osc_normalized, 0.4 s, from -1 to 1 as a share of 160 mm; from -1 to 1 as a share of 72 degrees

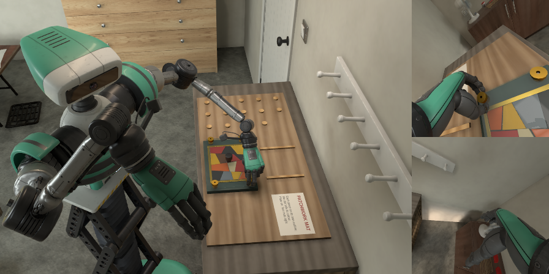R 507 -305 691, 0 0 -100, 100 0 0, 96, tips 15 -12 123, 21 106 124, 4 106 125, -13 107 122, -28 104 102. L 390 379 63, 0 -2 -100, -62 79 -2, 28, tips 16 -25 124, 24 -68 126, 6 -68 125, -10 -41 59, -22 -41 54. Base. Camera 797 -716 1319, -36 66 -66, 89 45 -4

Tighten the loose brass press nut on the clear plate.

[0.000, 0.000, 0.000, 0.000, 0.000, 0.000, -1.00, 0.000, 0.000, 0.000, 0.000, 0.000, 0.000, 0.000, 0.000, 0.000, 0.000, 0.000, 0.000, 0.000, 0.000, 0.000, 0.000, 0.000, -0.004, 0.004, -0.002, 0.272, 0.43, -0.005, -0.006, -0.001, 0.000, 0.000, 0.000, 0.000, 0.000, 0.000, 0.000, 0.008, 0.017, 0.005, 0.000, 0.016, 0.000, 0.000, 0.000]
